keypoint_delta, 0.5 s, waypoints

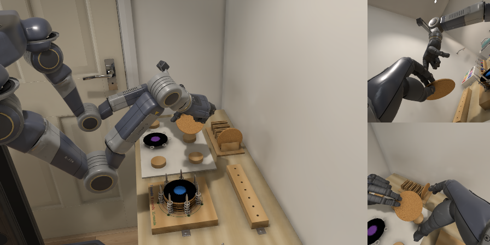R 13 471 850, -17 83 53, 94 -2 34, 96, tips 15 -13 122, 23 105 125, 6 106 126, -10 40 66, -21 39 59. L -17 507 948, 54 46 -70, -6 86 51, 1, tips 15 -39 124, 24 -55 125, 6 -55 125, -10 -42 56, -22 -42 51. Base. Camera 704, -1 50 86, 100 3 0

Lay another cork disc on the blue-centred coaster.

R489523555500500500500500499t500500500i500500500m500500500r500500500l500500500 L491507500498482486497488494t501492497i499502499m500503499r500501501l501500500 B500500500
